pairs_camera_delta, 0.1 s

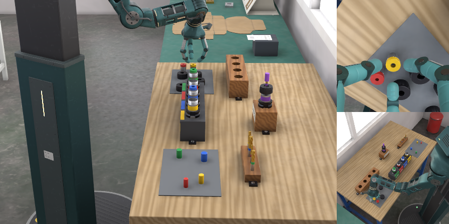R 102 -223 2326, 1 91 41, 20 40 -89, 36, tips 0 -26 152, 23 13 152, -23 13 152. Base. Camera 849, -1 -91 -42

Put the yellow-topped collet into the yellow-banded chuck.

position x=+1 y=+1 z=+1 rotation rx=+0.4 ry=+0.1 rz=-0.2 grip=-1 thumb thumb_x=+0 thumb_y=+1 thumb_z=+0 index index_x=-1 index_y=+0 index_z=+0 middle middle_x=+1 middle_y=+0 middle_z=+0 | base forward=+0 left=+0 turn_left=+0.0
